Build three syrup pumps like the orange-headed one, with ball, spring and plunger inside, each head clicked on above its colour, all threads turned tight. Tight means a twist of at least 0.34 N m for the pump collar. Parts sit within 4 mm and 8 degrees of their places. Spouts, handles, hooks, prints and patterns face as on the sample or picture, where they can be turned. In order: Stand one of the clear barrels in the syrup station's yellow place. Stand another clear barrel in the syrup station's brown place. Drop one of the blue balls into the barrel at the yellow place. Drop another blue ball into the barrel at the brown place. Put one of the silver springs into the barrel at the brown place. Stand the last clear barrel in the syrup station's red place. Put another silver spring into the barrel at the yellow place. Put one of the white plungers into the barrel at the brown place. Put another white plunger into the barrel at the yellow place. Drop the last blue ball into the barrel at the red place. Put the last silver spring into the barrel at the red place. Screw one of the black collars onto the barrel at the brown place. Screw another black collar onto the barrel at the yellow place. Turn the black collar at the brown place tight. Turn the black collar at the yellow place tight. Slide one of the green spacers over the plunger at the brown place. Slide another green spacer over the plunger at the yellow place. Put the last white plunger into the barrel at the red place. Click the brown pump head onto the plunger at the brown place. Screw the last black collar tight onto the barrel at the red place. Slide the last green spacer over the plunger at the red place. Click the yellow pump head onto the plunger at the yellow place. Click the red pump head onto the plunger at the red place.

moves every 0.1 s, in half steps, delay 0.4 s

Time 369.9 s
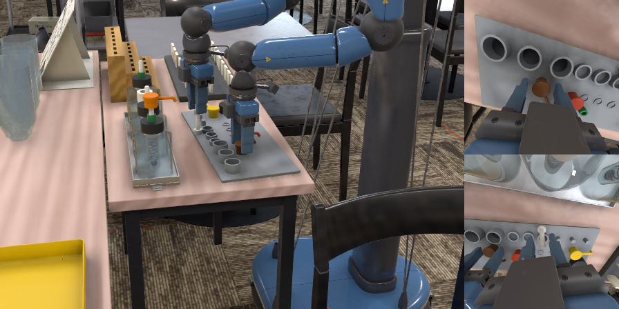C526 R478658643500600500447500585031e535591698 L507671614500600500462500593054e584594607

R500500500500498500469
hold
hold
hold
hold
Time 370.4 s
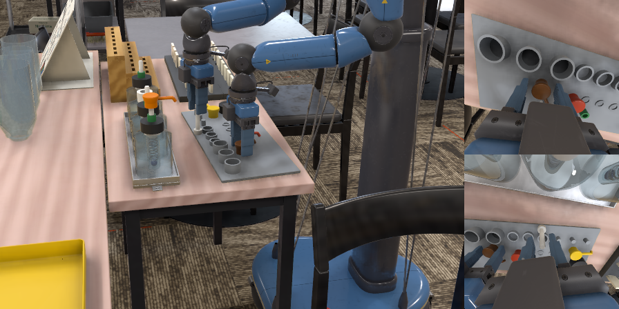C526 R478658643500600500447500585031e535591698 L507672614500600500462500593054e584594607

hold
R502498500
R500494500
R500486500
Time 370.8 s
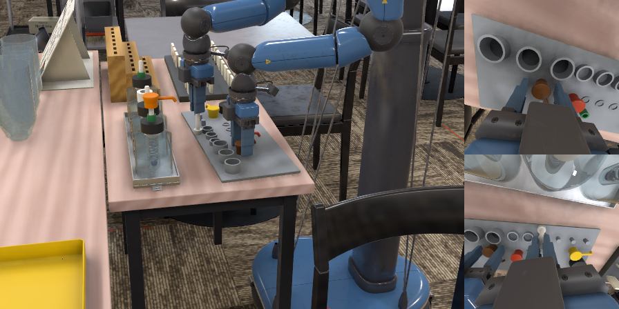C526 R478658643500600500447500584010e535591698 L507672614500600500462500593054e584594607

R498474500
R494458499
R486440497
R475426494500502500500
R459418490
